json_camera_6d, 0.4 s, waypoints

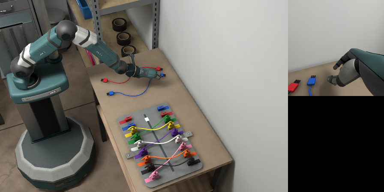R 73 -115 1879, 47 15 87, 85 20 -49, 13, tips 16 27 125, 15 66 126, 6 43 74. Base. Camera 1434, 0 -65 -76
{"arm": {"position": [0.073, -0.115, 1.879], "rotation": [0.247, -0.968, 0.035, 0.850, 0.200, -0.487], "gripper": 0.013, "thumb": [0.016, 0.027, 0.125], "index": [0.015, 0.066, 0.126], "middle": [0.006, 0.043, 0.074]}, "base": [0.000, 0.000, 0.000]}

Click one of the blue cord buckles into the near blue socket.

{"arm": {"position": [0.070, -0.132, 1.922], "rotation": [0.313, -0.916, -0.250, 0.804, 0.396, -0.443], "gripper": 0.002, "thumb": [0.016, 0.034, 0.125], "index": [0.016, 0.057, 0.126], "middle": [0.006, 0.044, 0.074]}, "base": [0.000, 0.000, 0.000]}
